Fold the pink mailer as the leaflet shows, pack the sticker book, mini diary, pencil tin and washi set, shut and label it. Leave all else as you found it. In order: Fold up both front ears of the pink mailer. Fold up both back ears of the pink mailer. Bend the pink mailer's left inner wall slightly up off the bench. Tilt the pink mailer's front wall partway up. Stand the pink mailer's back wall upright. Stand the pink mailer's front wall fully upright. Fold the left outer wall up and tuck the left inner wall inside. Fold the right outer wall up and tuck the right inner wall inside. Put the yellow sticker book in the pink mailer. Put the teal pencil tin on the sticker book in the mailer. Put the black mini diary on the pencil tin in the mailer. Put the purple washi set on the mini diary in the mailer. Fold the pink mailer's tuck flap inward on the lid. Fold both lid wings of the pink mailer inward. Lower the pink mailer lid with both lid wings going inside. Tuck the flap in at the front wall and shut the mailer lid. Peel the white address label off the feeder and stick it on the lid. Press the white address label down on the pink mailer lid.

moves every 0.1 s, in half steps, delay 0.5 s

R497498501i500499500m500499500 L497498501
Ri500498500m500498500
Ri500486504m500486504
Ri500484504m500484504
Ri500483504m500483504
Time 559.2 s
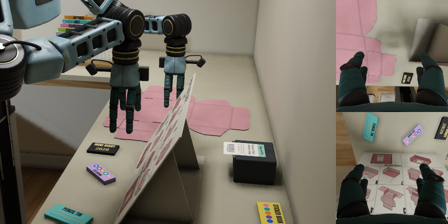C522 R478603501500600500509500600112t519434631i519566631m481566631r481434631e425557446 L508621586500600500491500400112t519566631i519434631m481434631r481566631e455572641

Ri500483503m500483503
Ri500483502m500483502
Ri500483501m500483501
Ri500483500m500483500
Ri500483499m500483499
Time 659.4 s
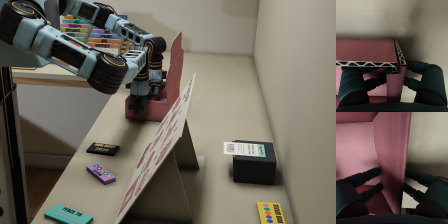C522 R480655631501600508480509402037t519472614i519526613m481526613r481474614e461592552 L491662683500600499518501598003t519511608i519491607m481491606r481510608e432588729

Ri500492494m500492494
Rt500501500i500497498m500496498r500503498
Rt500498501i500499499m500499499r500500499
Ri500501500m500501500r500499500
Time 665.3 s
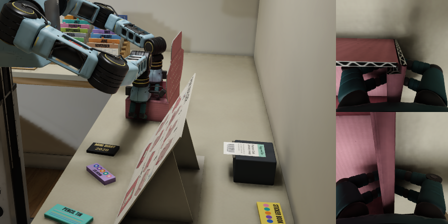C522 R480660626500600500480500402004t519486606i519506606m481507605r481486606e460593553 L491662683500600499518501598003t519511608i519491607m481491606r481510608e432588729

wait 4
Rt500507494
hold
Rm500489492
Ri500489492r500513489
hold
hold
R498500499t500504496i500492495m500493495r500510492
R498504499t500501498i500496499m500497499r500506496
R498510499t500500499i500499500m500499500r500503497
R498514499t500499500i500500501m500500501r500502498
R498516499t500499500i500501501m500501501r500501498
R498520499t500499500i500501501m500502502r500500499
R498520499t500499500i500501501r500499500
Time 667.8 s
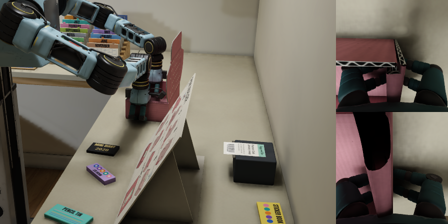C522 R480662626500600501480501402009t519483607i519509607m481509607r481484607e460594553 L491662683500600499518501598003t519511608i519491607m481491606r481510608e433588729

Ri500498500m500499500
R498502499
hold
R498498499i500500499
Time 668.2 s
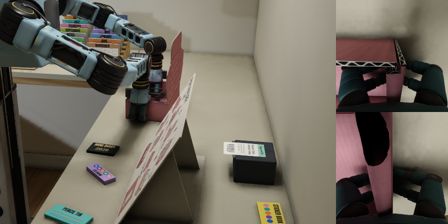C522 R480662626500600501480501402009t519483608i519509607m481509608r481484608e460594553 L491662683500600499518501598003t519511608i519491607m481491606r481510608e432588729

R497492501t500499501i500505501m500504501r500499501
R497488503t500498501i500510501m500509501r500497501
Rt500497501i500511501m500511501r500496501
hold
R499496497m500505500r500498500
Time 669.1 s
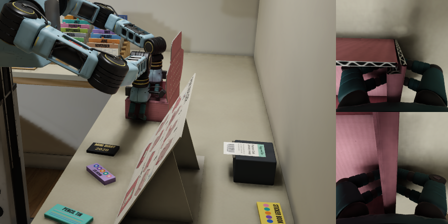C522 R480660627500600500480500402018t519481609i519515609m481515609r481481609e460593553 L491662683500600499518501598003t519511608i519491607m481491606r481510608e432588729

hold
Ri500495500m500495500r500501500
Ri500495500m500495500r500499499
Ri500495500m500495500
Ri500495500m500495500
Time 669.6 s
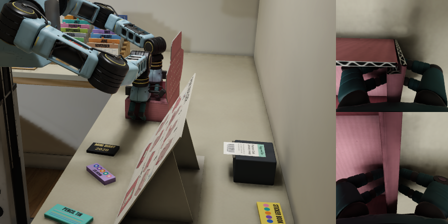C522 R480660627500600500480500402024t519480609i519520609m481520609r481479609e461593554 L491662683500600499518501598003t519511608i519491607m481491606r481510608e432588729

Ri500495500m500495500
Ri500500499m500499499r500501499 Lr500487489
Rt500506497i500493494m500493494r500509495
Rt500511493i500487488m500487488r500517489
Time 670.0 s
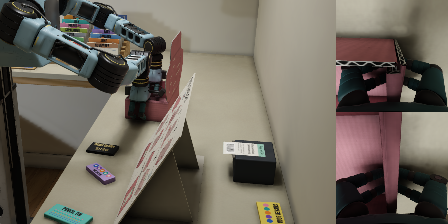C522 R480660627500600500480500402018t519480609i519514609m481514609r481480610e461593554 L491662683500600499518501598003t519511608i519491607m481491606r481510608e432588729

Rt500513490i500482484m500483484r500520485
Rt500509493i500486488m500485487r500515489
R498498499t500507495i500488491m500488491r500512491
hold
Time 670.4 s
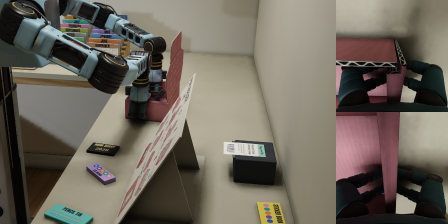C522 R480660627500600500480500402015t519480609i519511609m481511610r481480609e461593553 L491662683500600500518500598003t519511608i519491607m481491606r481510608e432588729

R497498497
Rt500507494
R498498495r500513490
hold
hold
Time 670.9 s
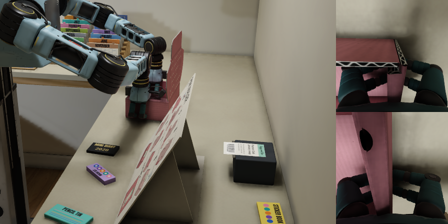C522 R480660626500600500480500402003t519486606i519506605m481506606r481487606e460593553 L491662683500600499518501598003t519511608i519491607m481491606r481510608e432588729

hold
hold
hold
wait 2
R497502497t500505496i500492495m500492494r500509493
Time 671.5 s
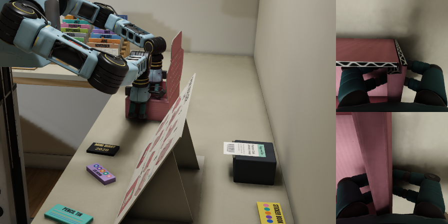C522 R480660626500600500480500402003t519486606i519506605m481506606r481487606e460593553 L491662683500600499518501598003t519511608i519491607m481491606r481510608e432588729

R498506499t500502498i500495498m500495497r500506496
R498512499t500501499i500498499m500497499r500504498
R498514499t500500499i500499499m500498499r500503498
R498516499i500499500m500499500r500502499
R498520499i500500501m500499500r500501499
R498524499t500500499i500501501m500500501
R498524499t500499501i500499500m500499500
R498524499i500500499m500499500r500500501
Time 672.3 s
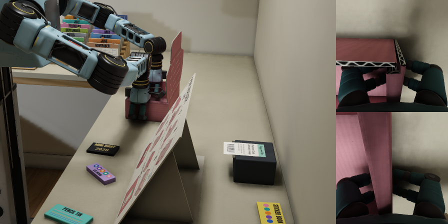C522 R480661626500600500480500402005t519485606i519506606m481506606r481486607e460594553 L491662683500600499518501598003t519511608i519491607m481491606r481510608e432588729

R498522499
R498512499t500499501m500500499
R498502499
R498500499i500499500
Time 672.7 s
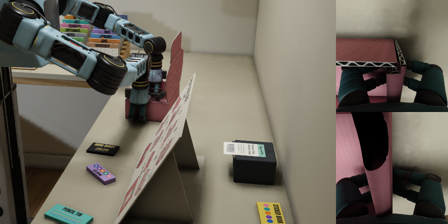C522 R480662626500600501480501402007t519484607i519507607m481507607r481485606e460594553 L491662683500600500518500598003t519511608i519491607m481491606r481510608e433588729

Rt500501500i500498500m500498500r500502500
hold
hold
R498496499493500501500
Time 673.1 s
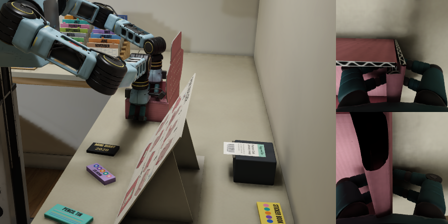C522 R480662626500600501481501402008t519484607i519508606m481508607r481485607e460594553 L491662683500600499518501598003t519511608i519491607m481491606r481510608e433588729

R498490499488500501500m500498499
R498490499484500502500i500498499
R498494499484500502500
R498506499
R498514499
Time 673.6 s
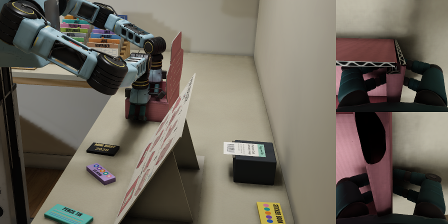C522 R480662626500600501480501402007t519484607i519508607m481508607r481485608e460594553 L491662683500600500518500598003t519511608i519491607m481491606r481510608e432588729

R498520499
R498522499r500502498
R498526499
R498528499
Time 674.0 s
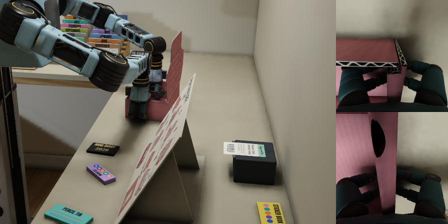C522 R480661626499600493480493402007t519484607i519507608m481507608r481485608e461593556 L491662683500600499518501598003t519511608i519491607m481491606r481510608e432588729

R499528497r500501500
R497524497t500500501
R497514497
R497504497495500502500
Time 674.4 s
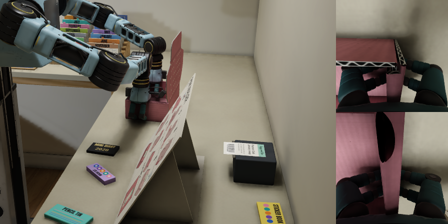C522 R480662626499600493480493402006t519485607i519507607m481507607r481485607e461593557 L491662683500600499518501598003t519511608i519491607m481491606r481510608e432588729

R497502497
hold
hold
hold
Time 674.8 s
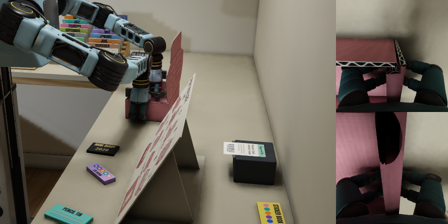C522 R480662626499600493481493402006t519485607i519508607m481508607r481486607e461593557 L491662683500600499518501598003t519511608i519491607m481491606r481510608e433588729

R498500499m500498499 L499498497t500494496i500510491m500509492r500490492
R498498499i500499500m500499500r500501500 L499496497t500498499i500504497m500503498r500496498
Rt500499500i500501500m500501500r500499500 L499494497t500501500i500499500m500499500r500501500
R498494499t500497500i500503500m500503500r500497500 L499492497t500503500i500497500m500497500r500503500
R498476499t500494500i500506500m500506500r500495500 L497474497t500505499i500495499m500495499r500505499
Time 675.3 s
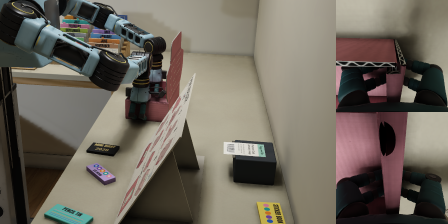C522 R480662626498600492481492402007t519485607i519508607m481508608r481485607e461593557 L491662683500600499518501598003t519511608i519491607m481491606r481510608e432588729

R499450497t500490503i500518501m500519501r500489503 L496450498t500514501i500484501m500485502r500515501
R499416497t500493502m500516502r500491502 L498416499t500514501i500485502r500515501
R497392497i500512501r500494501 L498392499t500509502i500489503m500490503r500510502
R496382498i500505501m500505501r500498500 L499382497
R496390498 L498390499m500498501
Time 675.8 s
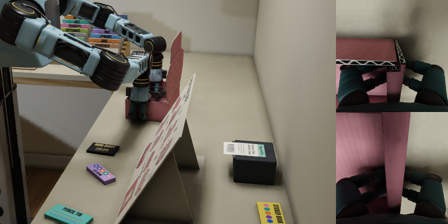C522 R480660626498600491481491402012t519482608i519510608m481510608r481483608e461592558 L491661683500600499518501598009t519514608i519488607m481488607r481513608e432588729

R499422497 L496424498
R499458497 L498458499
hold
hold
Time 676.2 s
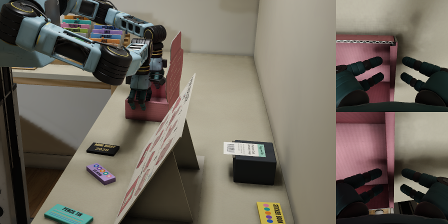C522 R480645626499600492481491402034t519475610i519525609m481525610r481475610e464586556 L491645683501600499518501598034t519526610i519475610m481475609r481526610e432583732

hold
hold
Lt500502502i500498502m500498502r500502502
Lt500510512i500489512m500490512r500510512
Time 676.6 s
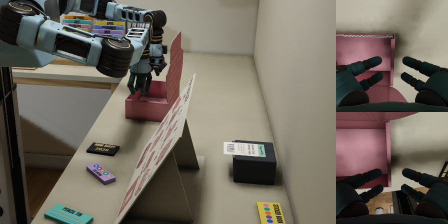C522 R480636626498600491481491402034t519475610i519526610m481526610r481475610e465582556 L491636683500600499518501598035t519526610i519475610m481475610r481526610e432580733

Lt500523519i500475520m500475520r500525520
Lt500531519i500466519m500466519r500534519
Lt500530510i500470511m500470511r500530511
Li500483504m500482504r500517504
Li500490500m500490500r500510500
hold
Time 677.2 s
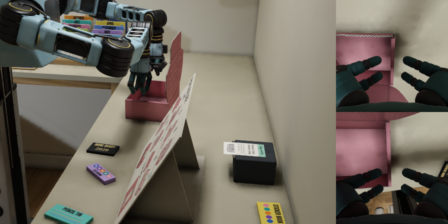C522 R480636626498600491481491402034t519475610i519526610m481526610r481475610e465582556 L491636683500600499518501598046t519531617i519469616m481470616r481531616e432580732

Lt500501500
Rt500498503i500502503m500502503r500498503 Lr500501500
Rt500489512i500510512m500510512r500489512
Rt500476520i500525520m500525520r500475520
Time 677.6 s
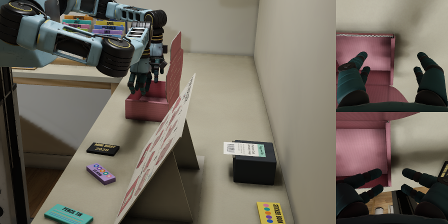C522 R480636626498600491481491402034t519475610i519526610m481526610r481475610e465582556 L491636683500600499518501598108t519563631i519439631m481439631r481562631e432580732

Rt500468518i500534518m500534518r500466518
Rt500470510i500530511m500530511r500470511
Ri500517504m500517504r500483505
Rt500491500i500510501m500510500r500490501
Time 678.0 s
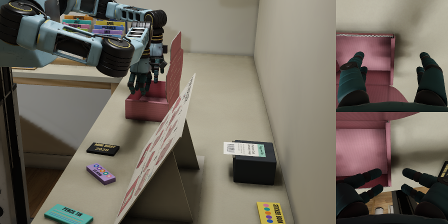C522 R480636626498600491481491402040t519472614i519528613m481528613r481472613e465582556 L491636683500600499518501598112t519566631i519434631m481434631r481566631e432580732

Ri500505500
hold
R498488499m500501500 L498488499t500488500i500512500m500513500r500488500
R498470499 L498470499
